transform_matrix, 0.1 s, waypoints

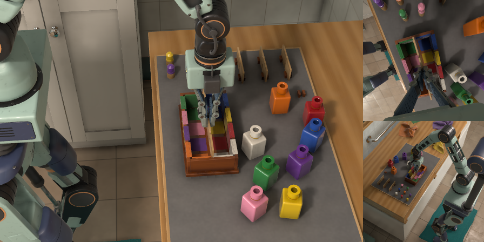R 452 -29 86, 1 -1 -100, 100 1 1, 3. Base. Camera 333 -857 1037, 5 65 -76, 100 -8 0
matrix: -0.008 1.000 0.009 0.452 1.000 0.008 -0.007 -0.029 -0.007 0.009 -1.000 0.086; gripper: 0.003
base: 0.000 0.000 0.000

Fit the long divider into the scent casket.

matrix: -0.008 1.000 0.009 0.453 1.000 0.008 -0.007 -0.029 -0.007 0.008 -1.000 0.062; gripper: 0.000
base: 0.000 0.001 0.000
